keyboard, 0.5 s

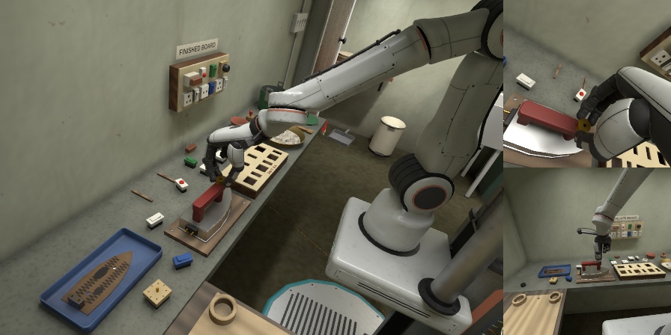R 3 504 668, 0 100 -1, -80 0 60, 18, tips 21 47 175, 34 87 178, 9 86 177, -14 57 90, -30 56 81. Camera 642, 10 56 82, 99 -17 0

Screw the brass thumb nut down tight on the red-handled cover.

> a1 r1 e35 x15 ring 0 1 -7 little 0 2 -6
